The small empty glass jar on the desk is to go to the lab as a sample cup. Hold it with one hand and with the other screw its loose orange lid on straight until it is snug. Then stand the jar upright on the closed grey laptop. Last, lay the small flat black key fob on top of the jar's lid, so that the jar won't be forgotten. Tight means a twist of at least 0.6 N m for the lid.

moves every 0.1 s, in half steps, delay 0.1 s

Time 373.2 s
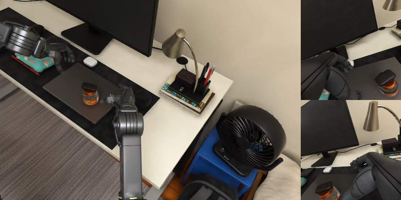C550 R484668391432550554562500579080t513493604i518585606m503585605r490586602l476583588e501682281 L439660415525597497473504404053t512493605i518429605m503428606r489429602l477426592e347603398

L467496506
hold
hold
hold
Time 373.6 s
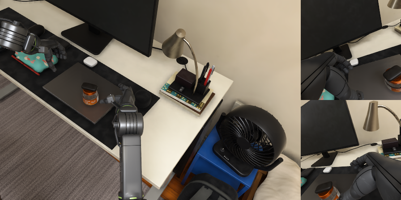C550 R484668391432550554562500579080t513493604i518585606m503585605r490586602l476583588e501682281 L435660416525597497473504404053t512493605i518429605m503428606r489429602l477426592e343603397

hold
hold
hold
hold
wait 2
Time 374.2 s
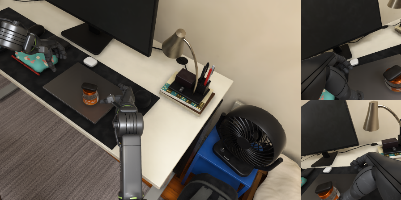C550 R484668391432550554562500579080t513493604i518585606m503585605r490586602l476583588e501682281 L435660416525597497473504404053t512493605i518429605m503428606r489429602l477426592e343603397

hold
hold
hold
hold
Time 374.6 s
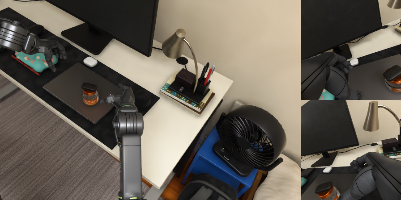C550 R484668391432550554562500579080t513493604i518585606m503585605r490586602l476583588e501682281 L435660416525597497473504404053t512493605i518429605m503428606r489429602l477426592e343603397

hold
hold
hold
hold
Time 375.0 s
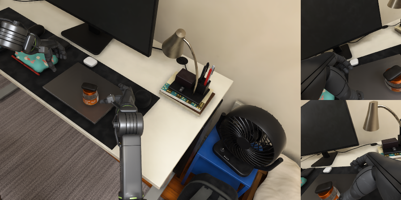C550 R484668391432550554562500579080t513493604i518585606m503585605r490586602l476583588e501682281 L435660416525597497473504404053t512493605i518429605m503428606r489429602l477426592e343603397

done
